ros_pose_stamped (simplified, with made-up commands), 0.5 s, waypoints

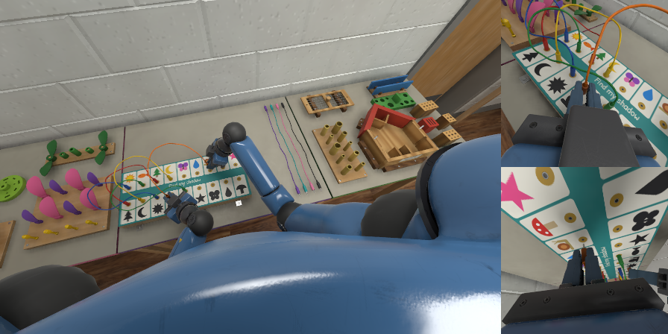R 477 73 92, 7 49 -87, -99 14 0, 10. L 370 240 89, 64 59 -50, 67 -74 0, 11. Base. Camera 92 -13 769, 45 -9 -89, -20 -98 0
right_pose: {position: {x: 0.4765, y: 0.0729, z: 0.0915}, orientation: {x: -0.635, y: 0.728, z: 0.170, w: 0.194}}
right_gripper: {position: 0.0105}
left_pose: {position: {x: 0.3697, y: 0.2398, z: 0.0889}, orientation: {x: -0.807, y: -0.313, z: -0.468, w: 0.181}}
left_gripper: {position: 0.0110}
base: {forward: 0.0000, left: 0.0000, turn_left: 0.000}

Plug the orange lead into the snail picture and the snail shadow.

right_pose: {position: {x: 0.4765, y: 0.0729, z: 0.0855}, orientation: {x: -0.635, y: 0.728, z: 0.170, w: 0.194}}
right_gripper: {position: 0.0000}
left_pose: {position: {x: 0.3760, y: 0.2406, z: 0.0829}, orientation: {x: -0.807, y: -0.313, z: -0.468, w: 0.181}}
left_gripper: {position: 0.0000}
